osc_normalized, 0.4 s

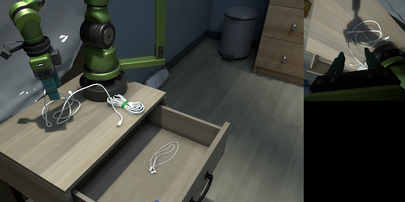R 157 -146 665, 1 13 -99, -100 1 -1, 61. Camera 900 -28 1133, -79 18 -59, 23 97 0

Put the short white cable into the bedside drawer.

[0.024, -0.001, -0.131, -0.030, 0.007, 0.018, -0.29]
